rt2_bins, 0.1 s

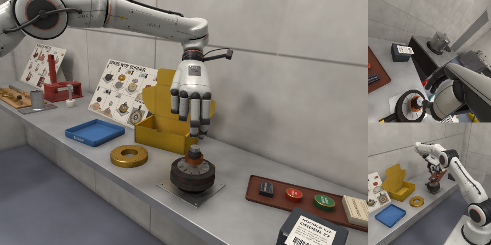R 619 -382 998, 1 -1 -100, -84 -55 0, 31, tips 22 42 175, 33 95 177, 9 94 176, -14 57 92, -31 56 83. Camera -5 -717 1285, 80 49 -36, 54 -84 7

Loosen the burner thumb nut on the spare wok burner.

0 128 128 128 128 128 128 169 128 128 128 128 128 128 128 128 128 128 128 128 128 128 128
